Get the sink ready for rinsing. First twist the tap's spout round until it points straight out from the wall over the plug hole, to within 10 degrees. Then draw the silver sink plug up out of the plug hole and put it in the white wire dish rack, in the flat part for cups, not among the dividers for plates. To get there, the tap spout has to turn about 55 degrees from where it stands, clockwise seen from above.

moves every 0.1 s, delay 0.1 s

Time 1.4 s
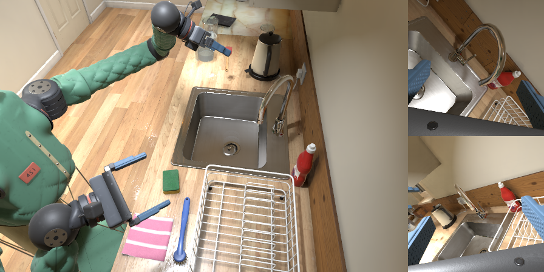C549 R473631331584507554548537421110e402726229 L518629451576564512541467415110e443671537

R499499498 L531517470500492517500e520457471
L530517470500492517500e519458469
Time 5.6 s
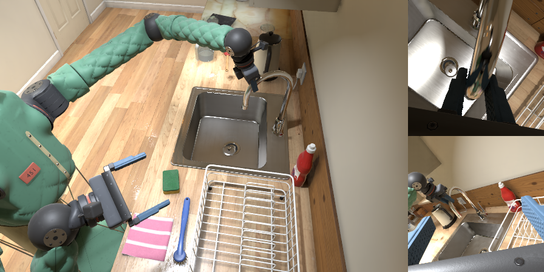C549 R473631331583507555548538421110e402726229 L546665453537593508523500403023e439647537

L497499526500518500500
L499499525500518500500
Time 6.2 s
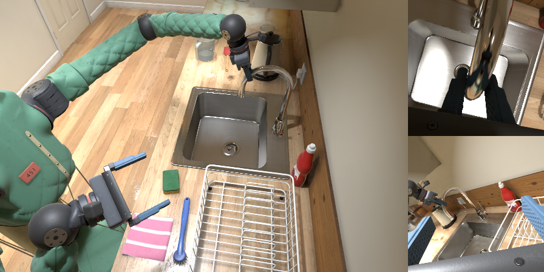C549 R473631331584507555548537421110e402727229 L545665467537593495487500401023e430651547

L500499501500501500500
hold
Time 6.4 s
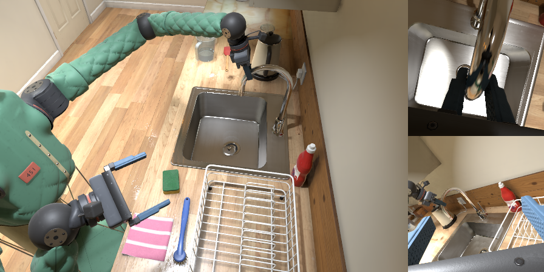C549 R473632331584507555548537421110e402727229 L545665468537593494486500401023e430652547

hold
L498498499
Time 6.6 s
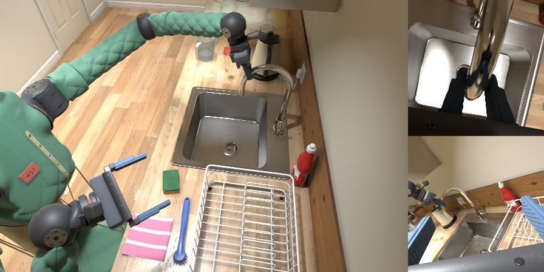C549 R473631331584507555548537421110e402727229 L545665468537593494485500401023e430652547

hold
hold
hold
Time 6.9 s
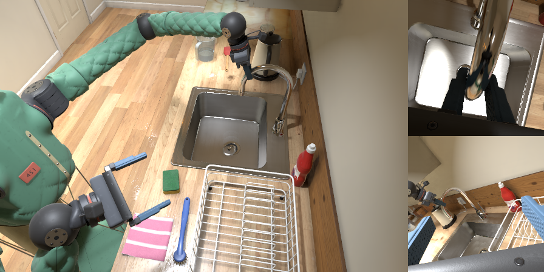C549 R473632331584507555548538421110e402727229 L545665468537593494485500401023e430652547

L498498499500500500532
hold
hold
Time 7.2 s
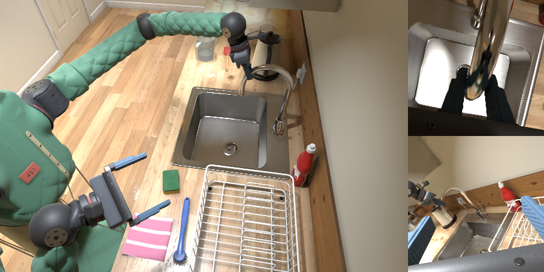C549 R473632331584507555548538421110e402727229 L545665468537593494485500401028e430652547

L499498499
hold
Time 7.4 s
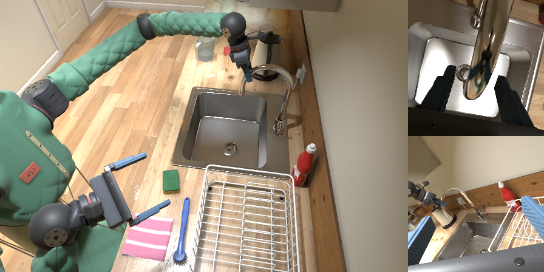C549 R473631331584507555548537421110e402726229 L545665468537593494485499401055e430652547

hold
L494498500
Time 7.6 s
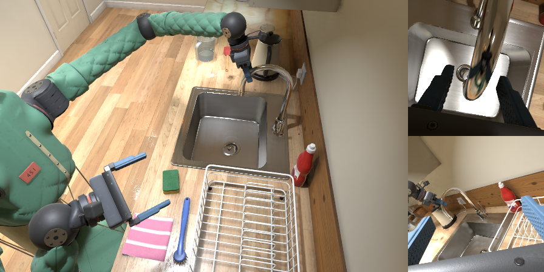C549 R473631331584507555548537421110e402726229 L545665468537593494485499401055e430652547

L483499501501499500500
L469499502501498500500
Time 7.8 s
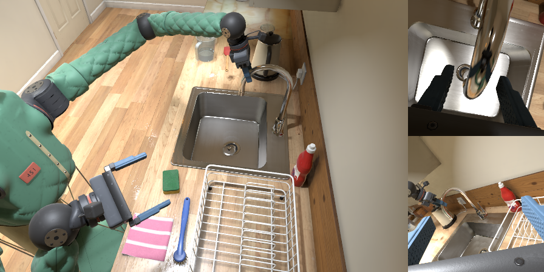C549 R473632331583507555548538421110e402726229 L543665468537593495486500401055e429652548

L455499503500497500500
L446501505499497501500e476505520
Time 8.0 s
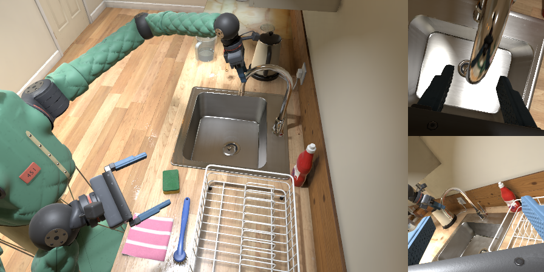C549 R473632331583507555548538421110e402726229 L534665469537593496488500401055e424653552

L444508505500497501500
L446518504500496502500
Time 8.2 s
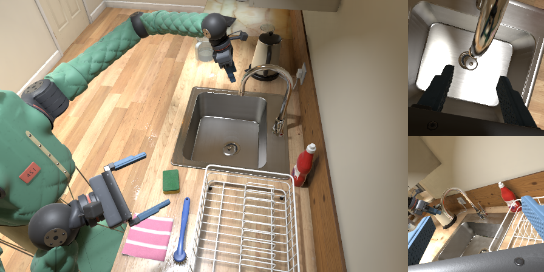C549 R473631331584507555548537421110e402726229 L523667470537593496490500400055e417654557

L455532502500496502500
L467543500500495502500
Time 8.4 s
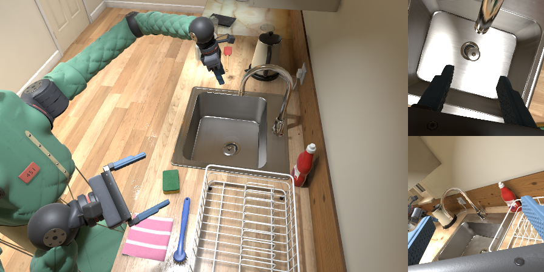C549 R472631331584507555548537421110e402727229 L514673471536593497493500400055e412658561

L480552498500495502500e491513507
L490556496500495502500
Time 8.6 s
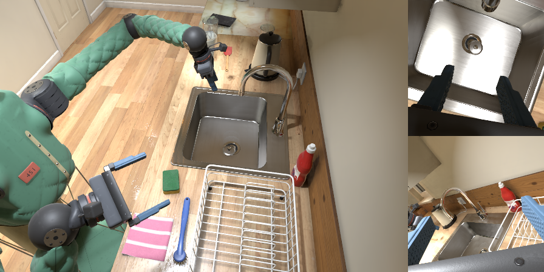C549 R473631331583507555548537421110e402727229 L509684471535594499497500400055e409661564

L498555496500496502500
L500556496500496502500
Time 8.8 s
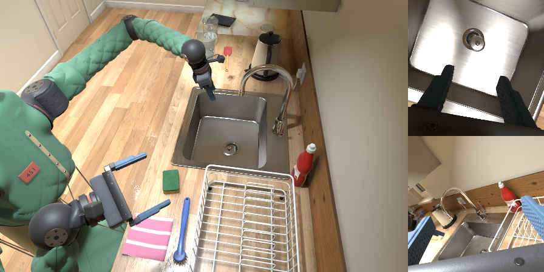C549 R473632331583507555548538421110e402727229 L509696470534594500500500400055e408664564

L501555496500496501500
L502557496500496501500
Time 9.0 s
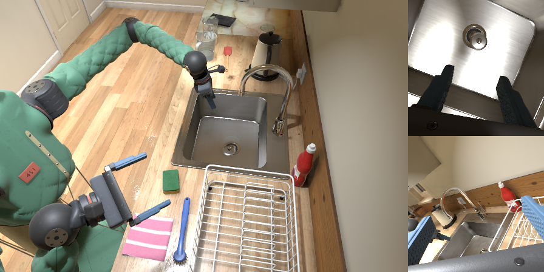C549 R473632331583507555548538421110e402727229 L509707469533594501503500400055e409667564

L505555496500496501500e512510493
L508554496500496501500
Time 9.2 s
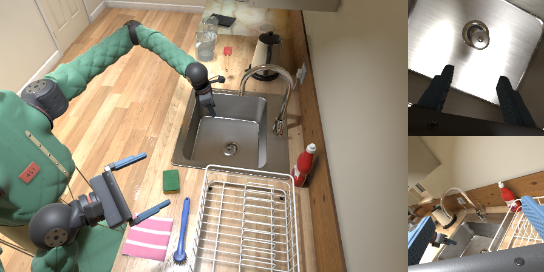C549 R473631331584507555548537421110e402727229 L510719469532595502506500400055e410669564

L512554495501497500500
L515553494500498500500
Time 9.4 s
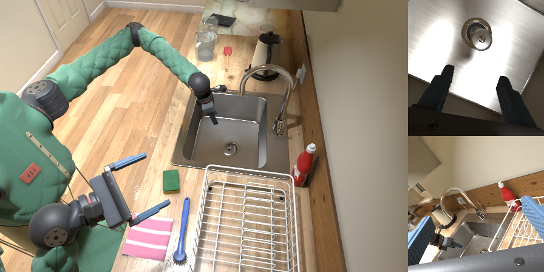C549 R473631331584507554548538421110e402727229 L513730468532595503508500400055e413672562

L519553494500498500500
L522549495
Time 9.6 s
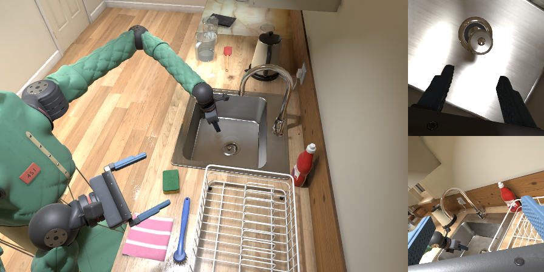C549 R473632331584507554548538421110e402727229 L517742467531595503510500400055e417675560

L524544495e526511481
L524538496e525512480
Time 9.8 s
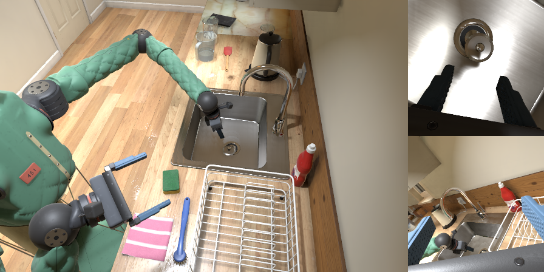C549 R473632331584507555548538421110e402727229 L522752466531595503510500401055e421677557

L520528496e521511483
L513520497e516508487
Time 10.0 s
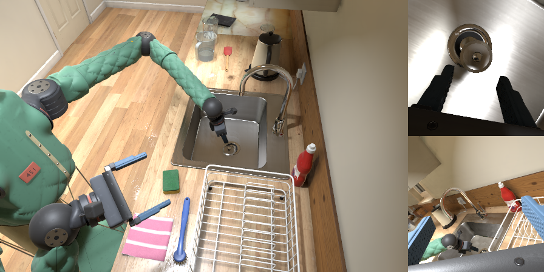C549 R473631331584507554548537421110e401726229 L527759465531595503510500401055e425679554

L506508499e510505492
Le507502494
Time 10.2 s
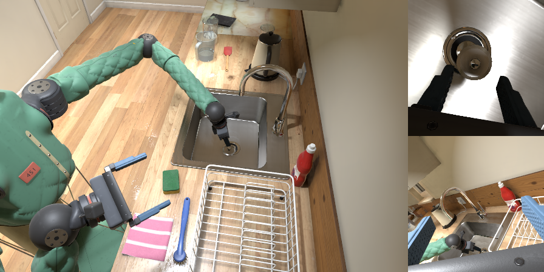C549 R473632331584507555548537421110e402727229 L529761465531595503510500401055e426680553

hold
hold
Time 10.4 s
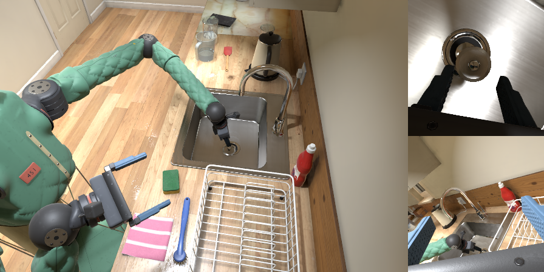C549 R473631331584507554548537421110e402726229 L529761465531595503510500401055e426680553

hold
hold
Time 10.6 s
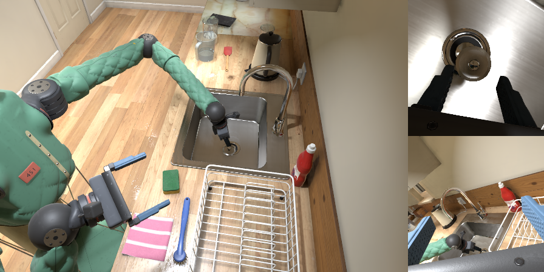C549 R473631331584507554548537421110e401727229 L528761465531595503510500400055e426680553

L500498498
hold
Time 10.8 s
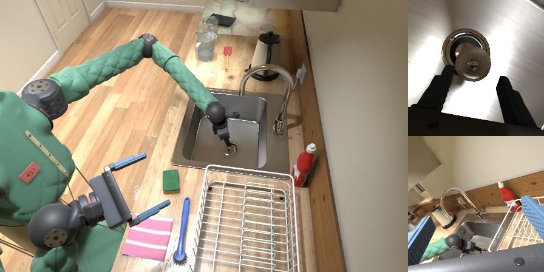C549 R473632331584507554548537421110e402727229 L529761465531595503510500400055e426680553

L499497499
hold
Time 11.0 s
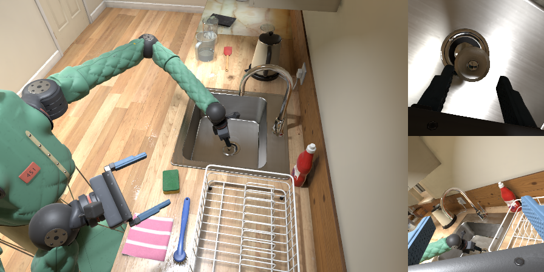C549 R473632331584507555548538421110e402727229 L529761465531595503510500401055e426680553

hold
L499508500500499500487
